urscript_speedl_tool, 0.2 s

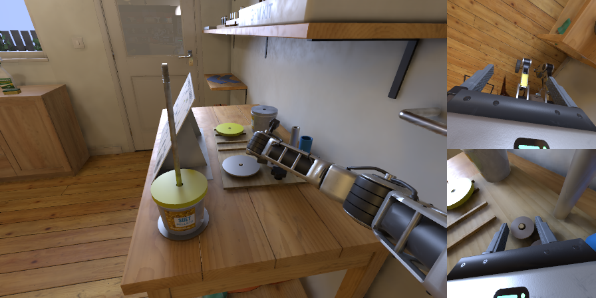R 160 390 675, 28 57 77, 94 0 -34, 56. L -305 198 88, 0 100 0, 92 0 40, 110. Base. Camera 418, 0 48 88, 100 0 0

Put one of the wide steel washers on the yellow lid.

speedl(in_tool([-0.001, 0.000, 0.001, 0.00, 0.00, 0.00]), a=5) # right
rq_move(170) # right
speedl(in_tool([0.000, 0.000, 0.000, 0.00, 0.00, 0.00]), a=5) # left
rq_move(0) # left
set_base([0.000, 0.000, 0.00])
